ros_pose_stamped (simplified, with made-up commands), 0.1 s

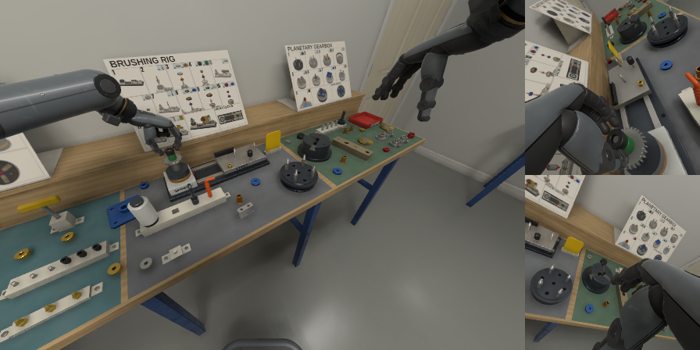R 509 -291 1209, 0 0 -100, 99 17 0, 96, tips 17 -13 122, 29 106 123, 6 107 125, -18 107 121. L 614 308 1026, -1 1 -100, -71 70 1, 33, tips 17 -22 123, 26 -71 124, 6 -72 125, -13 -41 59. Base. Head 0 42. Camera 133 0 1343, 74 0 -67, 0 -100 0
right_pose: {position: {x: 0.5090, y: -0.2905, z: 1.2091}, orientation: {x: -0.643, y: -0.766, z: -0.001, w: 0.001}}
right_gripper: {position: 0.0960}
right_thumb: {thumb_x: 0.0169, thumb_y: -0.0126, thumb_z: 0.1220}
right_index: {index_x: 0.0291, index_y: 0.1060, index_z: 0.1235}
right_middle: {middle_x: 0.0056, middle_y: 0.1069, middle_z: 0.1246}
right_ring: {ring_x: -0.0180, ring_y: 0.1068, ring_z: 0.1211}
left_pose: {position: {x: 0.6136, y: 0.3075, z: 1.0258}, orientation: {x: 0.384, y: -0.923, z: -0.004, w: 0.002}}
left_gripper: {position: 0.0328}
left_thumb: {thumb_x: 0.0167, thumb_y: -0.0219, thumb_z: 0.1235}
left_index: {index_x: 0.0257, index_y: -0.0709, index_z: 0.1243}
left_middle: {middle_x: 0.0056, middle_y: -0.0715, middle_z: 0.1250}
left_ring: {ring_x: -0.0133, ring_y: -0.0412, ring_z: 0.0593}
base: {forward: 0.0000, left: 0.0000, turn_left: 0.000}
head: {pan: 0.001, tilt: 0.733}

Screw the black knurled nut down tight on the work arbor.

right_pose: {position: {x: 0.5100, y: -0.2909, z: 1.2086}, orientation: {x: -0.643, y: -0.766, z: -0.001, w: 0.001}}
left_pose: {position: {x: 0.6140, y: 0.3067, z: 1.0260}, orientation: {x: 0.558, y: -0.830, z: -0.003, w: -0.002}}
left_gripper: {position: 0.0361}
left_thumb: {thumb_x: 0.0172, thumb_y: -0.0202, thumb_z: 0.1235}
left_index: {index_x: 0.0264, index_y: -0.0732, index_z: 0.1243}
left_middle: {middle_x: 0.0056, middle_y: -0.0733, middle_z: 0.1250}
left_ring: {ring_x: -0.0133, ring_y: -0.0402, ring_z: 0.0649}
head: {pan: 0.003, tilt: 0.733}
